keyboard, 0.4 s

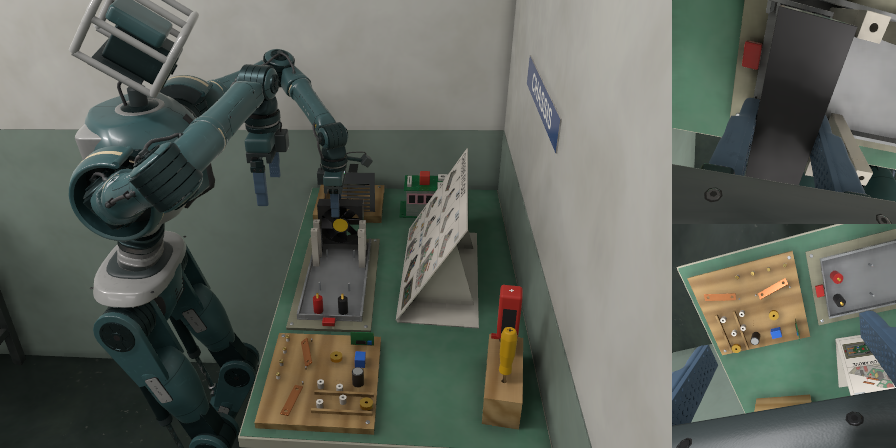R -158 596 1160, 0 100 0, 12 0 99, 110. L -37 872 1547, 0 100 0, -11 0 -99, 38. Base. Camera 995, -2 51 86, 100 4 0

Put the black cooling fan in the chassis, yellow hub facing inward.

L> f23 w1 x38
